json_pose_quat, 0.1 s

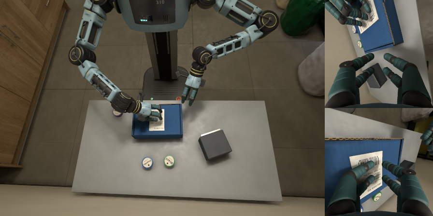R 522 17 99, -2 62 -79, -4 79 62, 15, tips 19 -17 132, 19 14 131, -19 15 131, -19 -17 131. L 459 163 143, 62 -23 -75, -70 27 -66, 19, tips 19 18 131, 19 -18 131, -19 -18 131, -19 17 131. Base. Camera 823 116 966, -36 -8 -93, -4 100 -7
{"right": {"position": [0.522, 0.017, 0.099], "rotation": [0.003, 0.021, -0.945, -0.326], "gripper": 0.015, "thumb": [0.019, -0.017, 0.132], "index": [0.019, 0.014, 0.131], "middle": [-0.019, 0.015, 0.131], "ring": [-0.019, -0.017, 0.131]}, "left": {"position": [0.459, 0.163, 0.143], "rotation": [0.202, -0.529, 0.771, -0.291], "gripper": 0.019, "thumb": [0.019, 0.018, 0.131], "index": [0.019, -0.018, 0.131], "middle": [-0.019, -0.018, 0.131], "ring": [-0.019, 0.017, 0.131]}, "base": [0.000, 0.000, 0.000]}

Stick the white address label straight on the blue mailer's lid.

{"right": {"position": [0.532, 0.035, 0.094], "rotation": [0.009, 0.020, -0.945, -0.327], "gripper": 0.016, "thumb": [0.019, -0.018, 0.133], "ring": [-0.019, -0.030, 0.134]}, "left": {"position": [0.461, 0.179, 0.144], "rotation": [0.192, -0.515, 0.783, -0.292], "ring": [-0.019, 0.018, 0.131]}}
